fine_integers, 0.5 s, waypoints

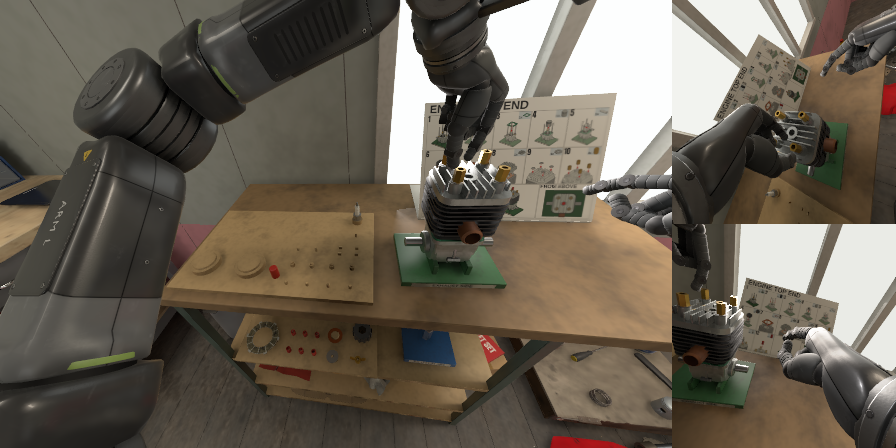R 528 -193 179, 29 49 -82, 92 9 38, 0, tips 33 78 94, 29 110 121, 5 40 64, -10 38 59, -22 37 55. L 529 10 264, 0 0 -100, -87 49 0, 13, tips 15 -27 124, 15 -67 126, 6 -44 74, -10 -40 66, -22 -39 59. Base. Head 25 30. Camera 168 37 411, 68 37 -64, 41 -91 -8
52838,-19261,17867,-18559,-22549,-8985,0,3259,7780,9443,2917,10967,12112,534,3976,6442,-985,3804,5884,-2190,3705,5497,52911,1035,26375,15879,-27086,-49,1300,1518,-2716,12403,1537,-6677,12556,644,-4355,7426,-1025,-4025,6576,-2171,-3884,5949,0,0,0,4355,5249

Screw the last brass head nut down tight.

52832,-19299,17869,-18556,-22533,-8998,0,3250,7844,9415,2920,10951,12117,536,3978,6433,-991,3730,5882,-2154,3720,5517,52784,995,26125,22671,-21809,-71,1346,1533,-2684,12404,1525,-6725,12556,637,-4350,7381,-1031,-4027,6576,-2152,-3949,5946,-10,-3,0,4345,5250
